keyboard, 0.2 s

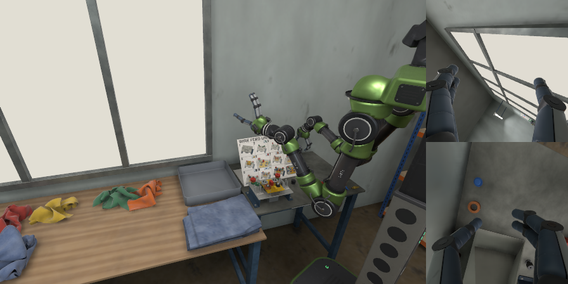R 641 798 1474, 10 99 3, 64 -4 -76, 51, tips 0 -35 146, 12 34 146, -12 33 146. L 147 353 1066, -58 -62 53, -46 79 41, 126, tips 0 75 145, 12 -74 147, -12 -74 147. Base. Camera 924, 0 45 89, 100 1 0

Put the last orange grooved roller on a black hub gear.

R> a14 f18 w23 k1 q2
